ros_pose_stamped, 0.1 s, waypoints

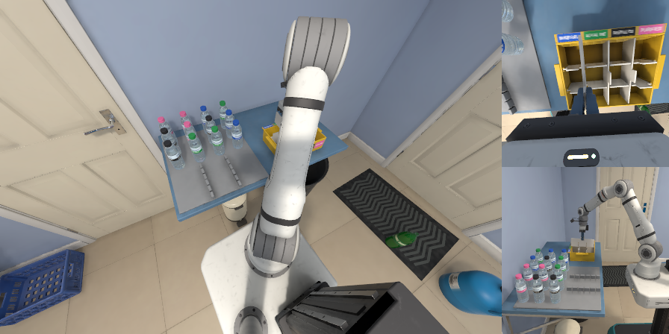R 470 -371 176, 5 -1 -100, -7 -100 0, 4. Base. Camera -12 112 692, 52 -30 -80, -50 -86 0
pose: {position: {x: 0.4701, y: -0.3712, z: 0.1761}, orientation: {x: 0.999, y: -0.034, z: 0.025, w: 0.003}}
gripper: {position: 0.0035}
base: {forward: 0.0000, left: 0.0000, turn_left: 0.000}

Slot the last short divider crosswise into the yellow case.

pose: {position: {x: 0.4693, y: -0.3734, z: 0.1621}, orientation: {x: 0.999, y: -0.035, z: 0.025, w: 0.004}}
gripper: {position: 0.0000}
base: {forward: -0.0001, left: 0.0000, turn_left: 0.000}
